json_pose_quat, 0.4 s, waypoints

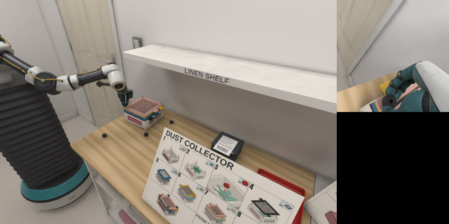R 476 -538 125, 0 0 -100, 69 72 0, 17, tips 15 33 124, 23 64 125, 6 65 125, -10 43 56, -22 42 51. Base. Camera 80 -1375 647, 56 62 -55, 74 -67 -1
{"arm": {"position": [0.476, -0.538, 0.125], "rotation": [0.002, -0.373, -0.928, 0.000], "gripper": 0.017, "thumb": [0.015, 0.033, 0.124], "index": [0.023, 0.064, 0.125], "middle": [0.006, 0.065, 0.125], "ring": [-0.010, 0.043, 0.056], "little": [-0.022, 0.042, 0.051]}, "base": [0.000, 0.000, 0.000]}

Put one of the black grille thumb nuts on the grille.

{"arm": {"position": [0.477, -0.538, 0.117], "gripper": 0.002, "thumb": [0.016, 0.045, 0.120], "index": [0.022, 0.059, 0.124], "middle": [0.006, 0.057, 0.122], "ring": [-0.010, 0.044, 0.055], "little": [-0.022, 0.041, 0.051]}}
